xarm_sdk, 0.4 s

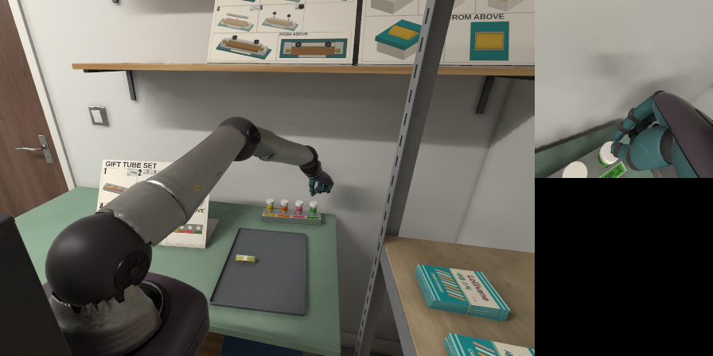R 828 -231 127, 20 17 -96, 70 -71 2, 0, tips 17 38 125, 21 54 125, 5 42 101, -10 40 66, -21 39 59. Base. Camera -158 -270 612, 89 21 -40, 23 -97 1
arm.set_servo_cartesian([828.3, -231.0, 127.1, 178.9, -15.5, 44.8])
arm.set_gripper_position(0)
arm.move_thumb(16.7, 38.5, 124.8)
arm.move_index(20.9, 53.9, 125.1)
arm.move_middle(5.2, 42.1, 101.3)
arm.move_ring(-9.6, 40.0, 65.9)
arm.move_little(-21.5, 39.3, 59.2)
base.move(0.0, 0.0, 0.0)

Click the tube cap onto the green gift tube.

arm.set_servo_cartesian([828.7, -232.6, 121.0, 181.8, -15.3, 41.0])
arm.move_thumb(16.5, 38.7, 124.8)
arm.move_index(20.7, 54.9, 125.9)
arm.move_middle(5.2, 44.0, 109.9)
arm.move_ring(-9.6, 39.9, 65.9)
arm.move_little(-21.3, 39.4, 59.3)
base.move(-0.1, -0.1, 0.0)
